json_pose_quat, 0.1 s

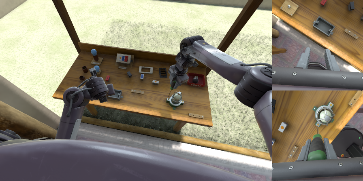R 599 -121 214, 0 0 -100, -79 -61 0, 29. L 419 242 273, 37 20 -91, 48 -88 0, 34. Base. Head 11 57. Camera 125 14 841, 53 11 -84, 20 -98 0
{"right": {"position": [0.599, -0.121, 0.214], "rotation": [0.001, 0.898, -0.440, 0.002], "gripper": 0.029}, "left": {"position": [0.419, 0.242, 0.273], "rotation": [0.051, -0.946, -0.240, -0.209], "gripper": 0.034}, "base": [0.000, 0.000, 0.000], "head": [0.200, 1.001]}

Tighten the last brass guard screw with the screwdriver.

{"right": {"position": [0.599, -0.123, 0.206], "gripper": 0.000}, "left": {"position": [0.419, 0.243, 0.274], "rotation": [0.052, -0.946, -0.240, -0.210]}}
